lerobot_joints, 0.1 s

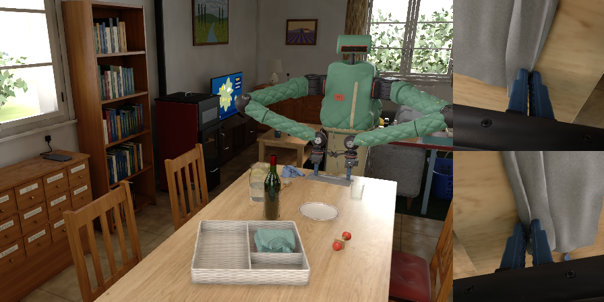R joints 82 39 -115 128 63 -71 3, 516 -88 16, 4 0 -100, 100 5 4, 9. L joints 85 39 -118 129 63 -69 9, 509 97 15, 3 0 -100, -100 -5 -3, 4. Torso joints 701. Base. Camera 2655 321 811, -87 -40 -30, -42 91 0
{"right_j1.pos": 82.1, "right_j2.pos": 39.0, "right_j3.pos": -115.1, "right_j4.pos": 128.2, "right_j5.pos": 62.9, "right_j6.pos": -71.1, "right_j7.pos": 2.6, "right_grip.pos": 9, "left_j1.pos": 84.6, "left_j2.pos": 38.9, "left_j3.pos": -118.4, "left_j4.pos": 128.9, "left_j5.pos": 63.4, "left_j6.pos": -69.0, "left_j7.pos": 9.1, "left_grip.pos": 4, "t1.pos": 701.5, "forward.pos": 0.0, "left.pos": 0.0, "turn_left.pos": 0.0}

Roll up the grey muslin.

{"right_j1.pos": 82.1, "right_j2.pos": 39.0, "right_j3.pos": -115.0, "right_j4.pos": 127.8, "right_j5.pos": 63.0, "right_j6.pos": -70.9, "right_j7.pos": 2.2, "right_grip.pos": 4, "left_j1.pos": 84.6, "left_j2.pos": 38.9, "left_j3.pos": -118.3, "left_j4.pos": 128.5, "left_j5.pos": 63.6, "left_j6.pos": -68.9, "left_j7.pos": 8.8, "left_grip.pos": 6, "t1.pos": 701.2, "forward.pos": 0.0, "left.pos": 0.0, "turn_left.pos": 0.0}
